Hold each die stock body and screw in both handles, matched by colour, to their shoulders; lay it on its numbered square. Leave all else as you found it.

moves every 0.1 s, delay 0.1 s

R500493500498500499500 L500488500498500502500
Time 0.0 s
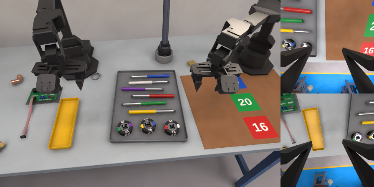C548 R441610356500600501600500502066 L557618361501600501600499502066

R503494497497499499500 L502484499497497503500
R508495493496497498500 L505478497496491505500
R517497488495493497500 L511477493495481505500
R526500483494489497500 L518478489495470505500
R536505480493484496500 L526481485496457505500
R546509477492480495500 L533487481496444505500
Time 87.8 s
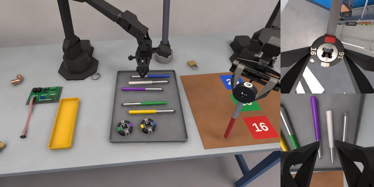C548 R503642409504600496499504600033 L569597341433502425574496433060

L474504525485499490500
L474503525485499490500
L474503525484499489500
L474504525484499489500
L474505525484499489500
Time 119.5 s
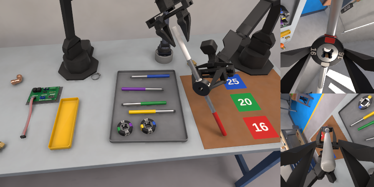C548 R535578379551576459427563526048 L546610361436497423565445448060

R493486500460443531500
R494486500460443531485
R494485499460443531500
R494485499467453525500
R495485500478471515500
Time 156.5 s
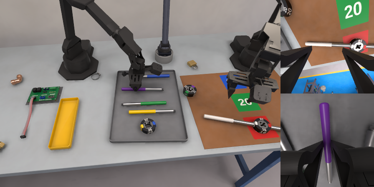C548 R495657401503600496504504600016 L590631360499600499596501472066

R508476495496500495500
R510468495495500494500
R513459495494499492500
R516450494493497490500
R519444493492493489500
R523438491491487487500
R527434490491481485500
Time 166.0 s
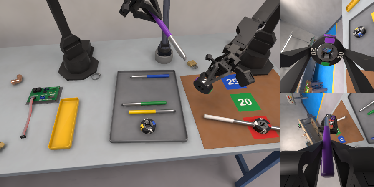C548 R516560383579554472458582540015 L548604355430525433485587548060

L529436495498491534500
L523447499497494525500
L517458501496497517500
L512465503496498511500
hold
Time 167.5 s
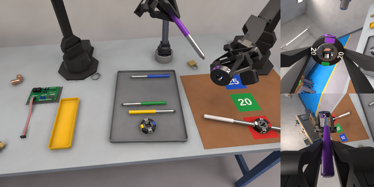C548 R530559382580555478455581538015 L556592352434502425451574546060

R514489496497499497500
hold
hold
hold
R501485502498500496500
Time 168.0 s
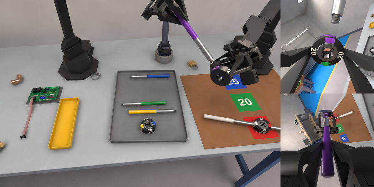C548 R535561380580556478454581537015 L556592352434502425451574546060

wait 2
R500487500 L502475504
R500488498498501497500 L501474504495500505500
R500489496
R500490494498502497500 L500473505495501505500
R500488494498502496500 L500474505495501505500
R500488494
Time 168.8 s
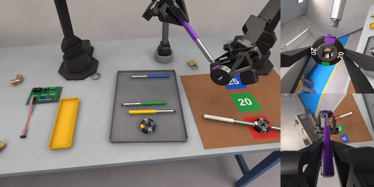C548 R535561379580556478454581537015 L556591352434502425450574546060

hold
L501475504
R499487499
hold
hold
R498484502498500496500 L501475504
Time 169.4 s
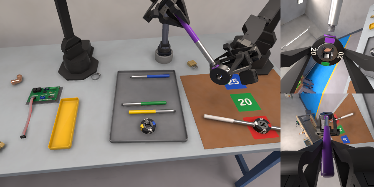C548 R536562378580555476455581538015 L555591353433501425450574546060

R497483503 L500475505
R497482503 L499473506495501505500
L499472506494501506500
L499472506
L499472506
L500474505495501505500
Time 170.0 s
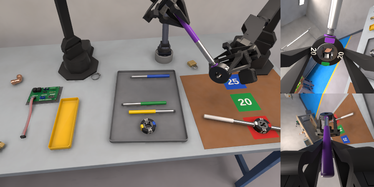C548 R536561378580555476455581538015 L554590354433499426449573545060

L501475504
R496482503497500496500
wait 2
R496483503
R496482503498501496500
R495480505503507491500 L501476504
R493477506510515484500
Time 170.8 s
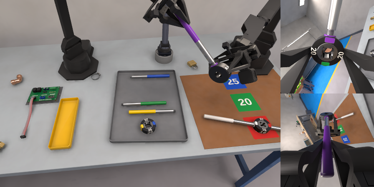C548 R536561378580555476456581538016 L554590354433499426450574545060

R493475505520527476500 L501476504
R492475504529536469500
R492475502535542465500
R492476501537543464500
R494480498538543465500
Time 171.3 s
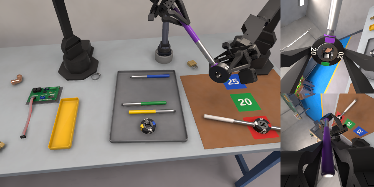C548 R536561377581545462497568573016 L554590354433499426450574545060

R496484496539542467500
R496488495540542468500
R497491494541541468500
R496492494543541468500
R496493494544539467500
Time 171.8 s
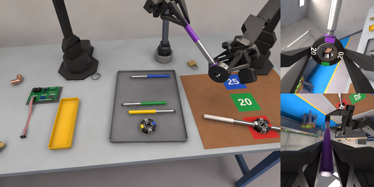C548 R536560377569543442563503578016 L554590354432499426450574545060

R495494494545539466500
R494495494546538465500
R494495495546537464500
R494495497546535462500
R493491499545534460500
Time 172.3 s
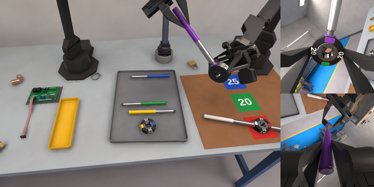C548 R535561375559554440576437516016 L554590354432499426450574545060

R492488501544534458500
R493487503543536458500
R494488504543538459500
R494487505542540460500
R495487506541540461500 L501476504496500504500
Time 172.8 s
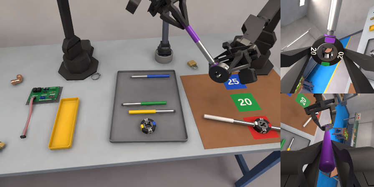C548 R534562375560560447524424440016 L554590354433499426449574545060

R495486505535535466500
R495485504528528472500
R496485503517517481500
hold
R495484502
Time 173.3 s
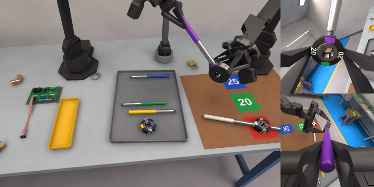C548 R534563376560562450465463414016 L554590354433499426449573545060

hold
R495484502499501496510
R495484502498501496504
R495483502496498498506
R495483501483486509500
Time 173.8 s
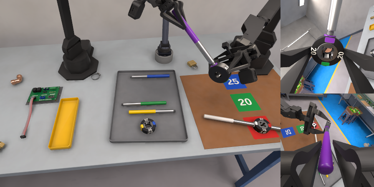C548 R534563376560562450462467414023 L554590354433499426450575544060

R495482500467471522525
R495480499456461532500
R495479498450456537500
R496479499449455537500
R498478500450455537500
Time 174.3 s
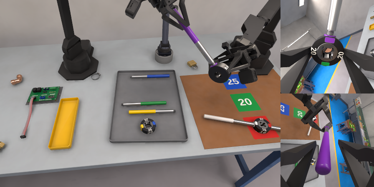C548 R534563375560561448509430429048 L554590354433499426450575544060

R499478502451456536500
R499479503451456535500
R500479504451456535500
R500480505452456535500
R499482505452457535500
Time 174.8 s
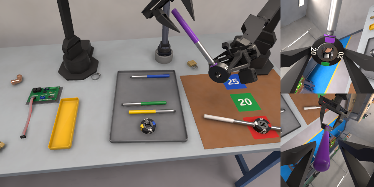C548 R535561375562558447572432510048 L554590354433499426450575544060

R499482506452457535500
R499483506452457535500
R499484507452457536500
R498486507453457536500 L502475503
R497487508453457536500
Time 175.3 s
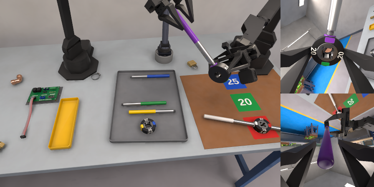C548 R536560376565556448560503580048 L554590354433499426450575544060

R496488508453457536500
R496488507452457536500
R495488507452457536500
R494489506452456537500
R493489505452456537500
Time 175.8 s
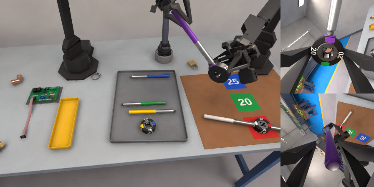C548 R537561377565558451488572569048 L554590354433499426451575544060

R492488504451457537500
R492487502451457537500
R491487502451457537500
R491487502451456538500
R492486501451456537485
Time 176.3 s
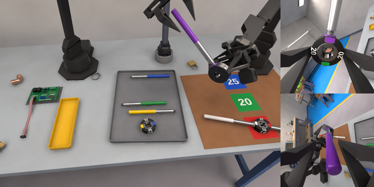C548 R536562377564560452427567488048 L554590354433499426451575544060

R492485500451456537500
R493484500453459534500
R493484500465470524500
R494484501480483512500
hold
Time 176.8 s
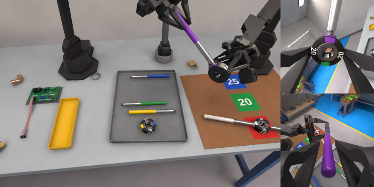C548 R535563377562561450439498421033 L554590354433499426451575544060

R495484502496498499500
hold
hold
R493487504500500498500
R493489505501500499467
R493489505
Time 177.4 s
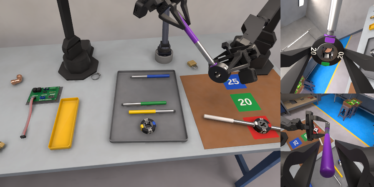C548 R535563377562561451444490418033 L554590354433499426451575544060

R493487504
hold
R495485503499500497500
hold
R495485503501503495500
R496484504514515484500
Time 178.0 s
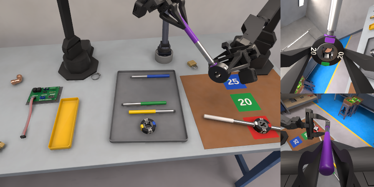C548 R534564377561563451444491418016 L554590354433499426451575544060

R497484504528529472500
R497483504540540462500
R498483504545545458500
R498482503546547457500
R497482502546547457500
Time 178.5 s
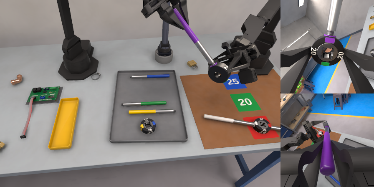C548 R535564378562563453422539450016 L554590354432499426451575544060

R496482500546547457500
R496482499545547458500
R495482499545547458500
R494482499546547458500
R494482499545546458500
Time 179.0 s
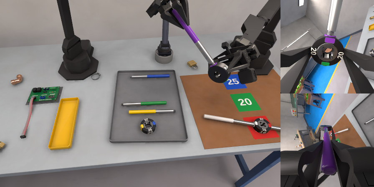C548 R536563378563561452455579541016 L554590354432499426450574545060

R494482499545546457500
R494482498545547457500
R493483498545547457500
R493484499545546458500
R492484499545546458500
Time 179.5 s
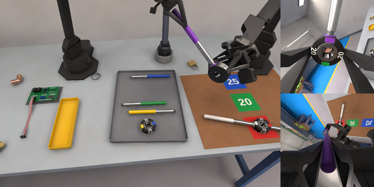C548 R536562377563560450536534587016 L554590354432499426450574545060

R492485500545546458500
R491485500545546458500
R491486500545547458500
R491486500546547458500
R491487501546547458500
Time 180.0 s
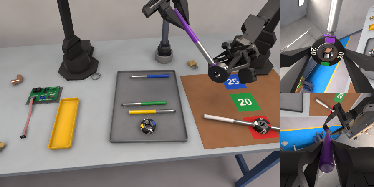C548 R535562376562560450578452540016 L554590354432499426450574545060

R492487501546547458500
R492487502546547459500
R492488502546547459500
R493487503546547458500
R494487503544545460510
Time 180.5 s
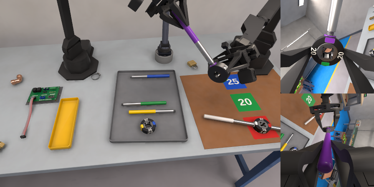C548 R534563377561562450537422449016 L554590354432499426450574545060

R494487503532532470504
R494486503515516484509
R494484500490492504500
R494483499470473520528
R495482498456460531500
